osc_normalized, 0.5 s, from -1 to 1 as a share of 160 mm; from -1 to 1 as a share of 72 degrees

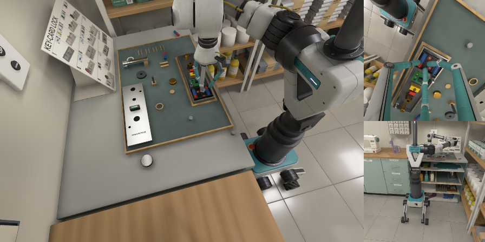R 376 -173 915, -1 -2 -100, 100 -3 0, 19, tips 0 -20 200, 11 9 198, -10 9 199. Base. Camera 553 309 1466, -7 -53 -84, -97 24 -7

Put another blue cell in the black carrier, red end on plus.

[0.150, -0.387, 0.180, 0.003, -0.014, -0.540, 0.69, 0.000, 0.000, 0.000, 0.020, 0.004, 0.003, -0.025, 0.002, 0.003, 0.000, 0.000, 0.000]
